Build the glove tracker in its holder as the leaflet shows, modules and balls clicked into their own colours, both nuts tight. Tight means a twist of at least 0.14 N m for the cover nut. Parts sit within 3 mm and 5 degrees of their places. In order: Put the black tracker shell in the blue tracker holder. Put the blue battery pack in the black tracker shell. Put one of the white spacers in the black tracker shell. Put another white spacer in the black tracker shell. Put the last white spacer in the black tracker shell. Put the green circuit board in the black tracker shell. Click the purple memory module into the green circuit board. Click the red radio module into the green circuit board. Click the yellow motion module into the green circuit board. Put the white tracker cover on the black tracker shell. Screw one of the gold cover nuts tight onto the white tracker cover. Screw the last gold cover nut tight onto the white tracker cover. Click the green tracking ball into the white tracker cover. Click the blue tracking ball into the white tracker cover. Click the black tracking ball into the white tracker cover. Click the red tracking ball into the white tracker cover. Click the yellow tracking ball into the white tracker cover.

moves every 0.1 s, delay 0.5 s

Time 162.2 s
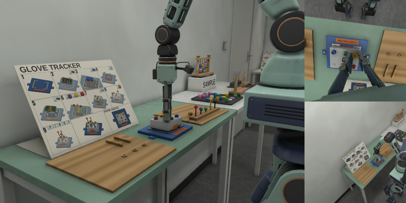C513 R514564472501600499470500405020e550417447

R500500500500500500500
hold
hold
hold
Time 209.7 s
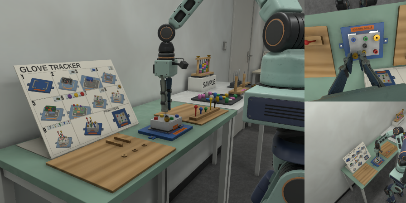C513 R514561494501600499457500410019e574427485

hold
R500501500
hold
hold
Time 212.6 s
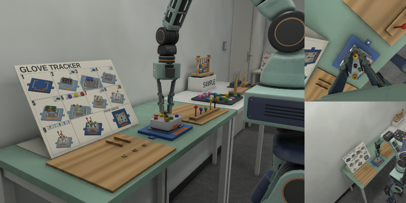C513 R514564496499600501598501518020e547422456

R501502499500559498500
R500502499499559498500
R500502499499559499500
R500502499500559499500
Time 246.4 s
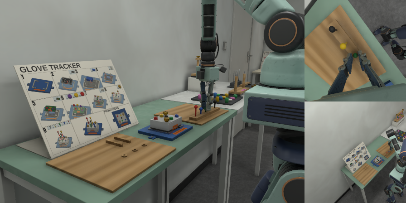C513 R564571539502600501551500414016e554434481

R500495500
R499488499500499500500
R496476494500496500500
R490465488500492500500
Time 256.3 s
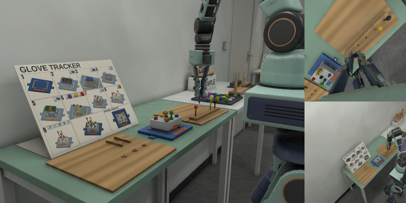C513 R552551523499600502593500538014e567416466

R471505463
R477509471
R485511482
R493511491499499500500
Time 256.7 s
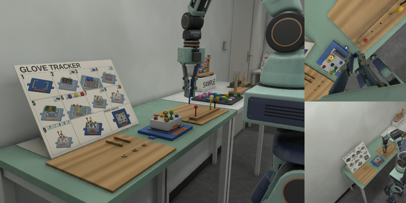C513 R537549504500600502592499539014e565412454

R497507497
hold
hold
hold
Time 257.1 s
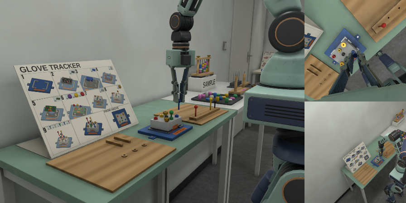C513 R525552489500600501591500541014e562412448

R501501500
R501502500501500500500
R501504500
R500505500
R499505500
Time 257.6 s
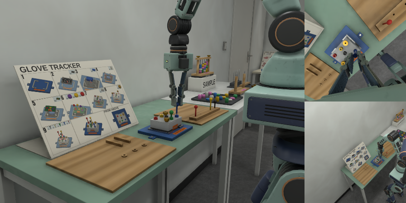C513 R524554488499600501591500541014e559413448

R500505500
R500505500
R500505500
R500504500
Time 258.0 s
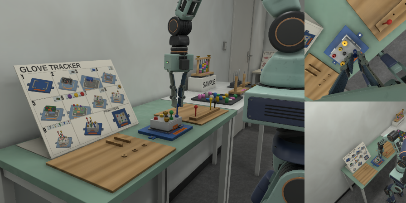C513 R525556488500600502591500541014e559413448

hold
hold
R500500500
hold
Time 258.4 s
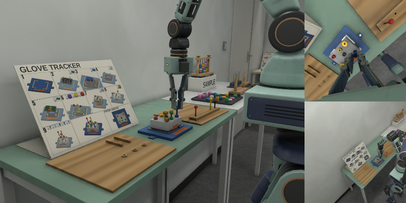C513 R524558488499600502591500541014e557414449

hold
hold
R500500500500500500514
R500500500500500500509
hold
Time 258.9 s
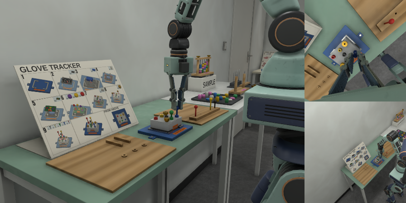C513 R524558488499600501591500541014e557414450

hold
R500498500
R500494500
R502489502
R505484506
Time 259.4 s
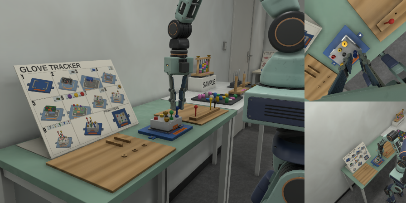C513 R524558488499600501591500541023e557414450

R510484513500500500505
R519491525
R528498536
R534501542500499500500
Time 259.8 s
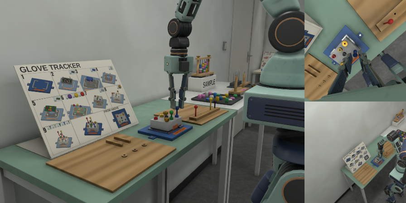C513 R524556488499600501591500541023e558414449

R537500546
R538499547500499500500
R538500548
R538500548500499499500
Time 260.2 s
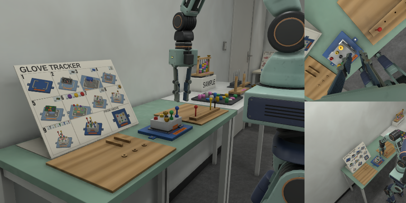C513 R531551496499600502591500542028e563411449

R538500548
R538500548501499500500
R538501547
R538504547501499500500
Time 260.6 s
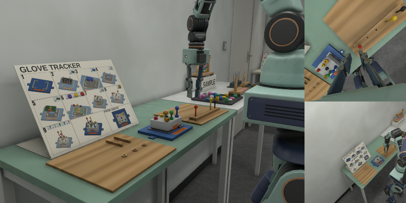C513 R547551516499600501590501543028e567414460

R535510544
R529519537501499500500
R521523527
R512519516
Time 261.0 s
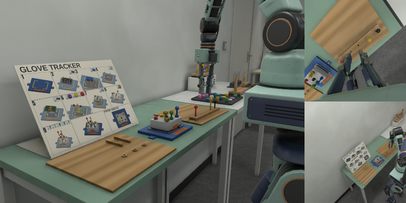C513 R563551537499600501590501544028e571418472

R505511507
R501504502
R499502500
hold
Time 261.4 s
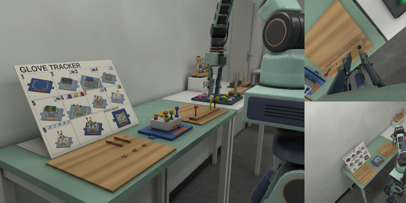C513 R577557555499600500589501546028e576427486

hold
hold
R500502501500500499500
R500505502
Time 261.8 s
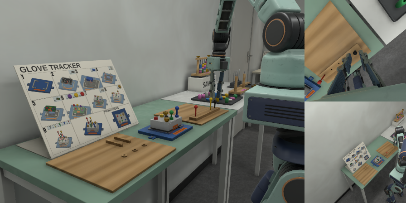C513 R579561558499600501589500546028e578432492

R500509501
R500512500
R500510500
R500506500
R500502500
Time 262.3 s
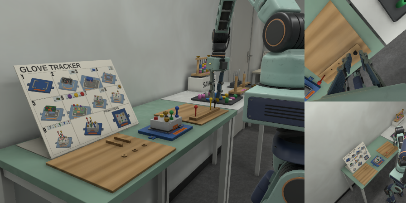C513 R579562558499600501589500546028e577432492

hold
hold
R500500501500499500479
hold
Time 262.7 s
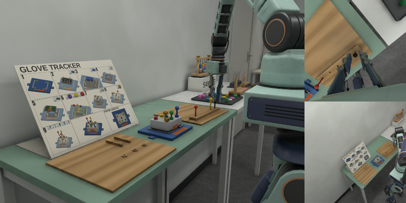C513 R579566558500600501589500546028e577435494

hold
hold
hold
hold
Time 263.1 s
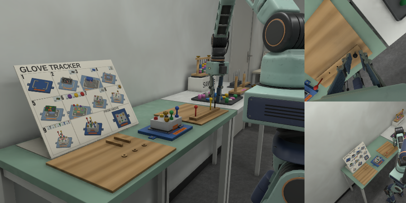C513 R579567558500600501589500546028e577435494

hold
hold
R500495500
R500487499
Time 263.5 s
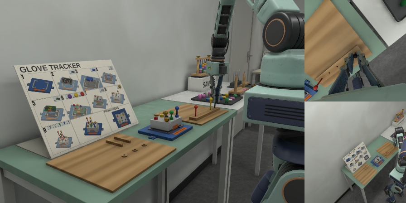C513 R579567558500600501589500546014e577435494

R499474499
R497462497
R491455490
R483458480
R472468468
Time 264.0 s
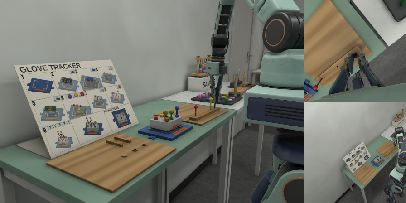C513 R579566559500600501589500546014e577435494

R464479459
R460490454499499500500
R459497453
R458500454499499500500
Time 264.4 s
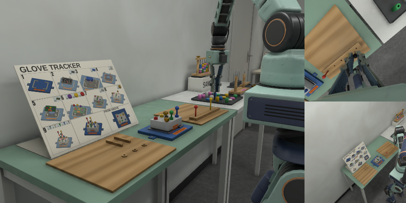C513 R577551557500600502589500546014e577426486

R458500454
R458500453499499500500
R458501453499498500500
R458500454
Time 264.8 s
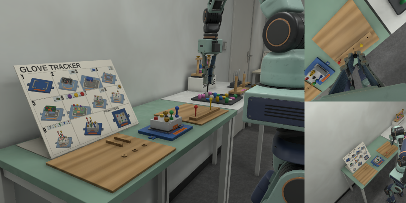C513 R563540540500600502588499547014e574416470

R459500454
R459500453499499500500
R460500455
R465504461
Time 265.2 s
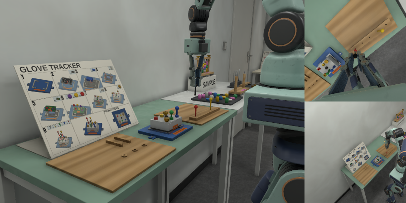C513 R545540519500600502588499548014e571411458

R471509468500499501500
R481519480
R491525490
R497522497
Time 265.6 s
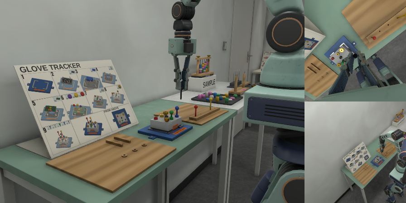C513 R527540499500600502587499549014e568410449

R500514500
R500507501
hold
R500501500
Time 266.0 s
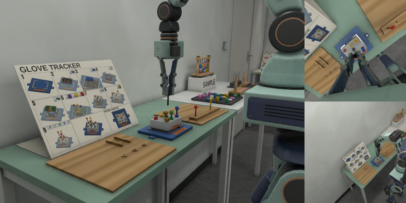C513 R515545485500600502586499550014e562411445

hold
hold
hold
hold
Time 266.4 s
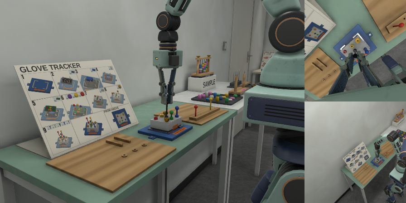C513 R514552484500600501586500550014e558413448

R500501500500500499500
R499501500
R499501500501500499500
R500502500501500499500
R500504500
R500505500
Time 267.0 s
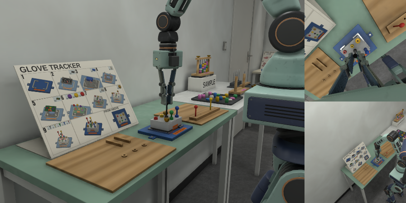C513 R514552484500600501586500550014e558413448

R500506500
R500506500
R500505500
R500504500
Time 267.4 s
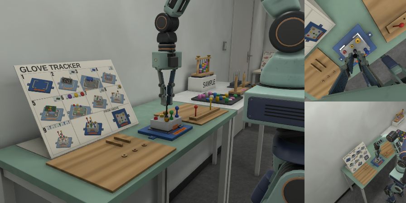C513 R514553484501600502586498550014e556414447

hold
hold
R500500500
hold
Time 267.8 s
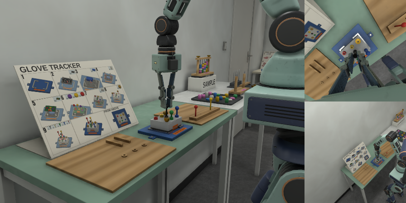C513 R514555484501600502586498550014e555415448

hold
hold
R500500500500500500514
R500500500500500500509
hold
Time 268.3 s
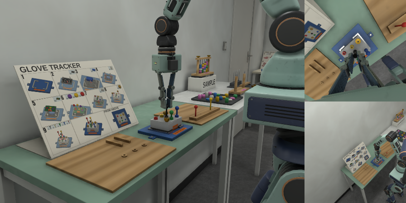C513 R514555484501600502586498550014e554415448

hold
R500498500
R500494500
R501489501
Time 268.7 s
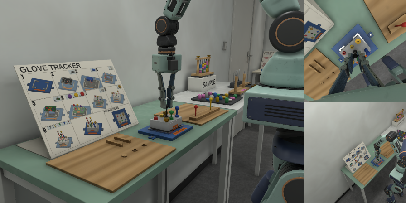C513 R514555484501600502586498550020e554415448

R504484504
R510483510500500500505
R521490520500499500500
R530498529499499500500
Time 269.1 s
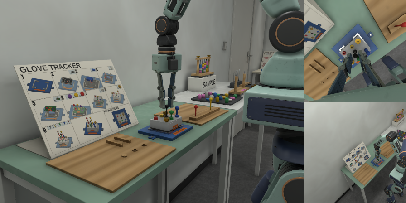C513 R514555484501600502586498550023e555415448

R538501537499499500500
R542501540500498501500
R544504542500498501500
R540510539
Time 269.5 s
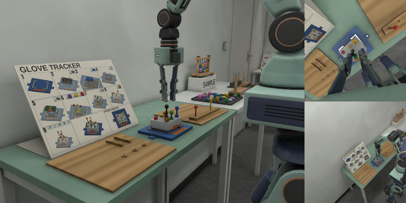C513 R517548487501600502586498551028e559412447

R535519535500499500500
R527523527
R517519516
R507511507
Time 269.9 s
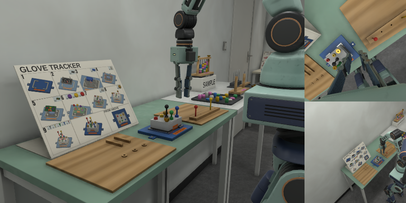C513 R534549503500600501585500553028e566412453

R502504502
hold
R500501500
hold
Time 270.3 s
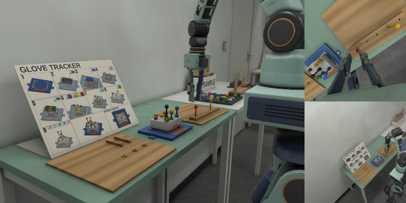C513 R548557517499600501584500554028e568416466

hold
hold
R499502501
R499504501499499500500
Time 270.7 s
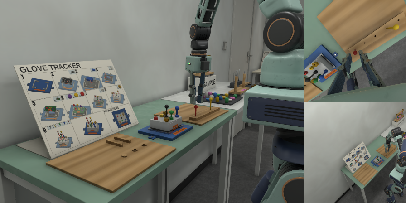C513 R549559518499600501584500554028e568417468

R499509501
R500512501500500500500
R500511500
R500506500
hold
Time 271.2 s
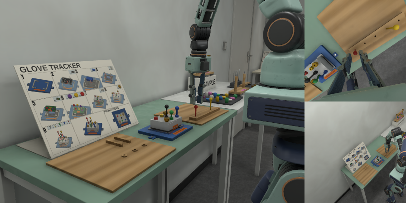C513 R548559518500600501584500554028e567418469

hold
R500500500500500500479
hold
R500501500
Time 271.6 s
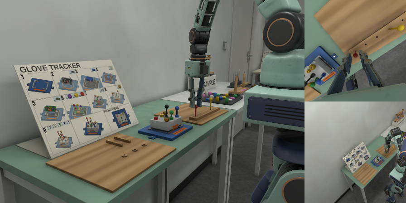C513 R548563519500600501584500554028e566420472

hold
hold
hold
hold
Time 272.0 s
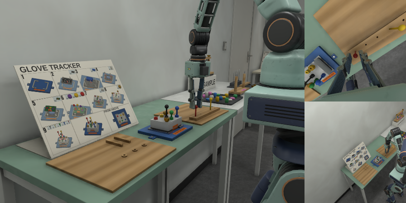C513 R548564519500600501584500554026e566420472

hold
R500496500
R500489499
R497476496
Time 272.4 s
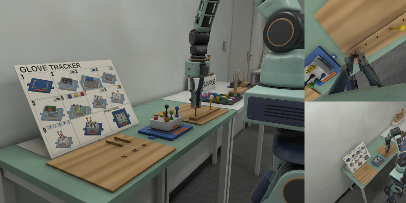C513 R548564519500600501584500554014e566420472

R491464492
R480458484
R470457475500499500500
R462461467500498499500
R458468463
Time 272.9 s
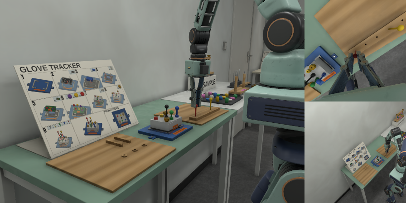C513 R548562519500600501584500554014e566419471

R455481463499499500500
R454493462
R455499462499498500500
R456502463
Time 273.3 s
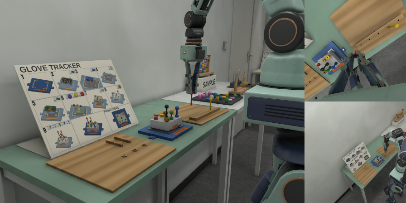C513 R540545512499600502584500555014e570411456

R464509469
R472517476500499501500
R483525486
R492529494
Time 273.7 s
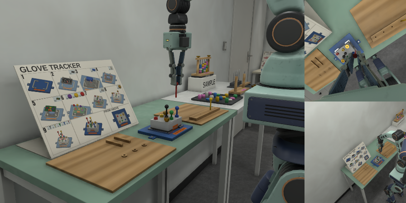C513 R521535495500600501583499556014e569409446

R498523498
R500513500
R501505500
R500502500
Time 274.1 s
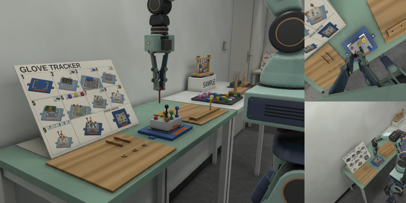C513 R505539481500600501582499558014e561411444

R500501500
hold
hold
hold
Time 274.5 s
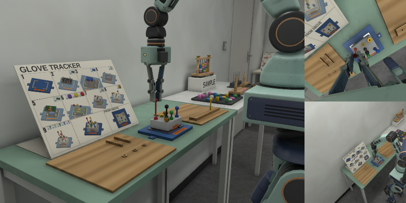C513 R503549479500600501582500558014e555414447

R500501501499500500500
R500502501
R500503501499500500500
R500504500499500500500
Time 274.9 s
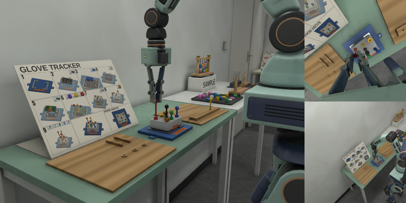C513 R503549479500600501582500558014e555415447

R500505500
R499506500
R500506500
R500505500
R500504500
